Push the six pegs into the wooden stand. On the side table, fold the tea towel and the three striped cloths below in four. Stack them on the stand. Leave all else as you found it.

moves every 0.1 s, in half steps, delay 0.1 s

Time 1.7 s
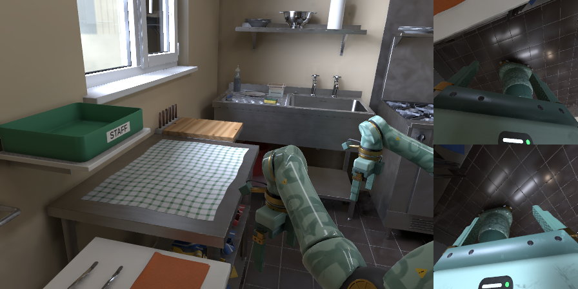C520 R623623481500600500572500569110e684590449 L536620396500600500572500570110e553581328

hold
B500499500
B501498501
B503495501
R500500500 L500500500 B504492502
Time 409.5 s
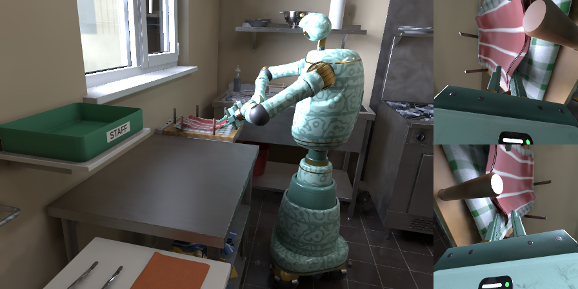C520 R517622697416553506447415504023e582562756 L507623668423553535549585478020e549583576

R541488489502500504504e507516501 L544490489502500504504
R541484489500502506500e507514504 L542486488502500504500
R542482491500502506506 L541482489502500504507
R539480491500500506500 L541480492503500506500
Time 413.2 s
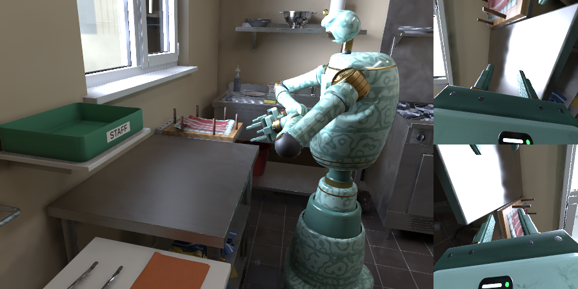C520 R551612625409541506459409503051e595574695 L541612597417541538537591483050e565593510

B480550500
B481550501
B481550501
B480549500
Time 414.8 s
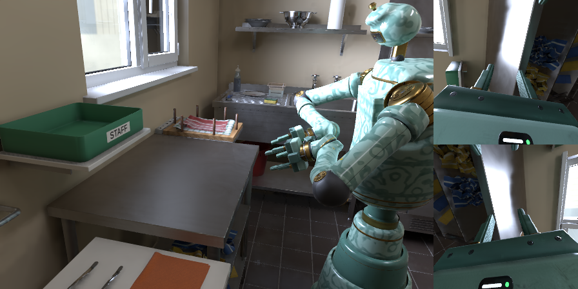C520 R561612548409541506460409503051e605574616 L551612519417540538537591483050e575593430

B494516500
B495512500
B497508500
B498505500
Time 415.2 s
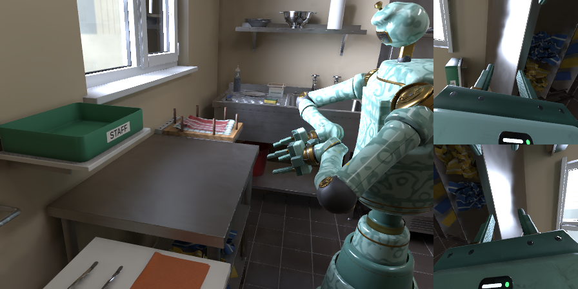C520 R562612541409541506459409503051e606574608 L552612512417541538537591483050e577593423

hold
hold
hold
R494518506500504500504 L496518499500496500504
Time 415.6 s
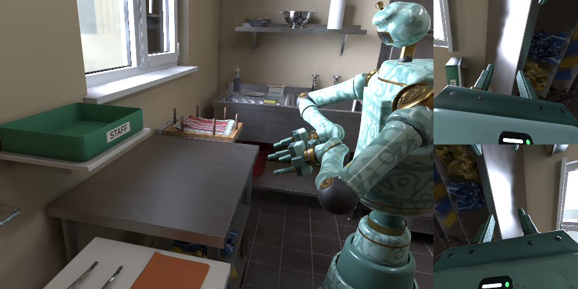C520 R562612540409541506459409503051e606574607 L552612511417541537537591483050e577593421

R489540512501508501512 L490538499501492501513
R485560516500512503500 L487558499500490503500
R483574520500514503509e505530483 L484574499500486503508e515522517
R485580522500514503500e505532477 L483580498502484504500e517526522
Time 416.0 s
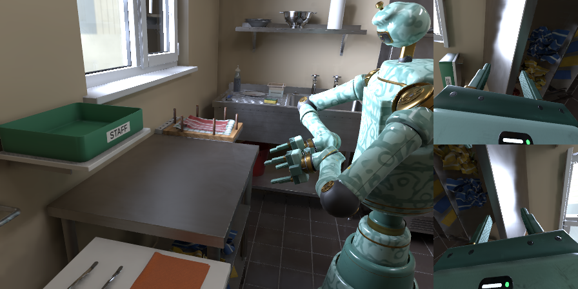C520 R559622543409540513461408506072e607578605 L550622511414540532537592486072e579596423

R486582520500514503503e508538474 L486582497502486504504e519528524
R490584516501512501500e509538473 L490584499501490501500e519524524
R493582513501508501500e506532473 L492582500500492500500e516520524
R497578511500504500500e504526476 L494576500e512516522
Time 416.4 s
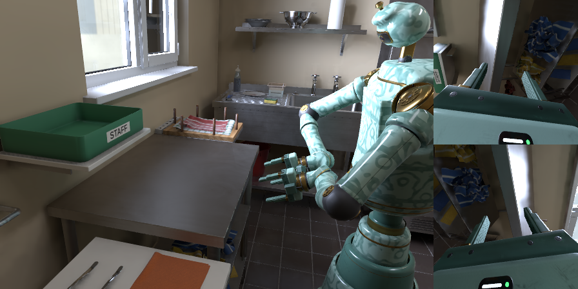C520 R556640547410537522464407509075e609586600 L547641511410537524536593490075e583601428

R499566507e502520480 L496564499e509512517
R499550504e502514483 L499550499e506508514
R501538501e503512486 L499536499
R501520501 L500520500
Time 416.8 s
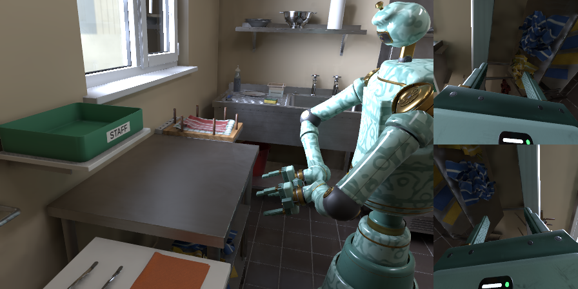C520 R555653549410537523464407509075e609591595 L546654511410537523536593490075e585604432

hold
hold
hold
R503502500e509510505 L500502500e507508498
R501512499e529536514 L500512500e525530491
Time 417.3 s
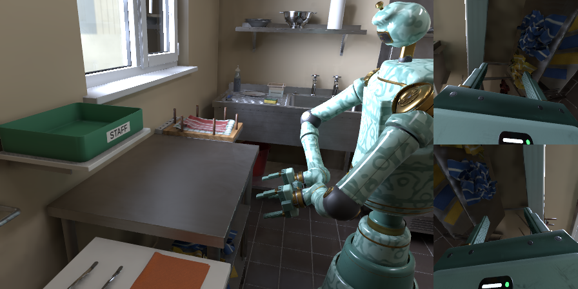C520 R555655549410537523464407509075e610592594 L546656511410538523536593490075e585605433

R501524499e543562519 L503524500e535552486
R501536501e547576520 L503536500e538564486
R500544500500500500500e547582515 L500546500501500499500e538568489
R500554500e547584506 L500554500e538568495
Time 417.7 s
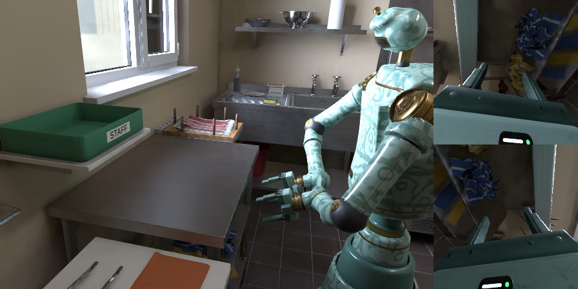C520 R556660549410538523463407509075e617603597 L546661511410538523537593490075e592614431

R501548501e537574505 L503548500e531562496
R503542500e528564505 L503542500e523556497
R500538500e524560504 L501540501e520554497
R500540500e523560502 L500540500e518554498
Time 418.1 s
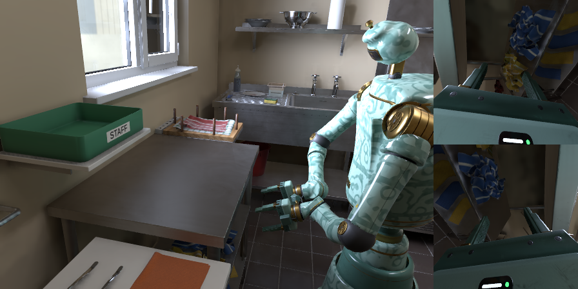C520 R556671549410538523463408509075e625620598 L546672511411539523537592490075e598628429

R500540500e524560501 L501540499e518552498
R501540499e524560498 L501540499e518552498
R501540499e523558499 L501540501e518552501
R500538500e521556498 L501538501e518550501
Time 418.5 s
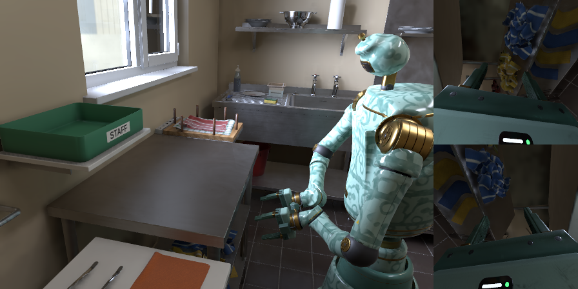C520 R556680549410538523463408509075e631633598 L546681511411538523537592490075e602640429

R500540500e524556498 L500540500e521550501
R500538500e525556497 L500538500e521550501
R500538500e527556495 L501536501e523550502
R501536501e531558491 L500536500e526550502
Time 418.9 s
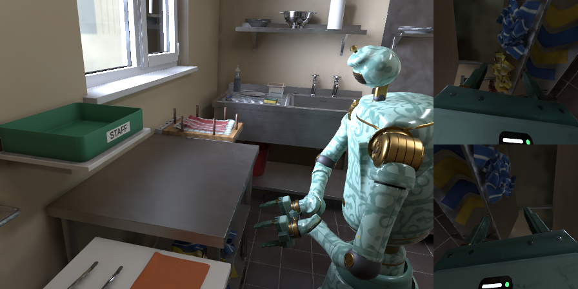C520 R556689549410538523463408509075e635645597 L546690511411539523537592490075e607651429

R500530500e535558489 L500534500e528550502
R500520500e535552489 L500522500501500501500e531544502
Re534534485 Le531526505
R500500500500500503500 L500498500500500503500
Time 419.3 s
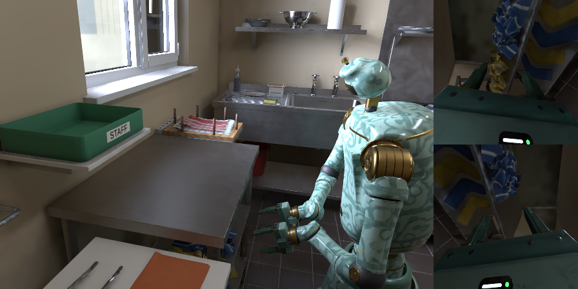C520 R555696549411538523463408509075e643657595 L546697511411538523537592491075e613661430

hold
hold
hold
R499516499
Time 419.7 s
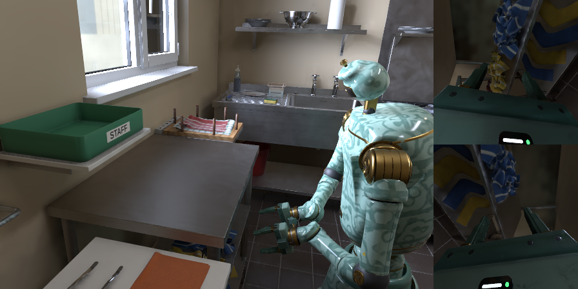C520 R555696549410537523464407509075e645659594 L546697511410537523536593491075e615662430

R494532497500500500497
R487546499
R479556499
R472558501
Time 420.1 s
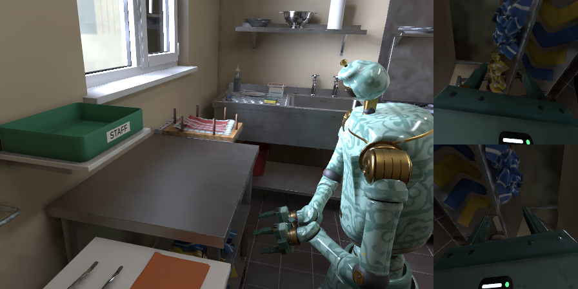C520 R554701549410537523464407509072e643660592 L546697511410537523536593491075e615662430

R465554502
R458546504
R451538505
R445526508500500497497
